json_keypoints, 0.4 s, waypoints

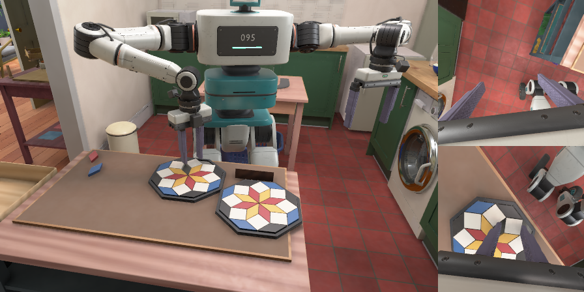R 333 -198 48, 0 1 -100, -49 87 0, 47. L 350 360 166, 0 0 -100, 20 -98 0, 128. Base. Camera 1180 -199 545, -88 9 -48, 10 100 1
{"right": {"points": [332.0, -199.0, 167.6, 348.8, -227.2, 47.5, 316.2, -169.2, 47.7]}, "left": {"points": [349.8, 360.5, 286.2, 364.6, 287.4, 166.5, 335.2, 432.5, 165.8]}, "base": [0.0, 0.0, 0.000]}

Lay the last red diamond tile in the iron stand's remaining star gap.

{"right": {"points": [294.8, -347.3, 178.7, 308.9, -372.4, 58.7, 281.1, -322.0, 58.7]}, "left": {"points": [350.0, 360.3, 286.4, 364.9, 287.3, 166.7, 335.5, 432.3, 166.1]}, "base": [-0.2, 0.0, 0.000]}
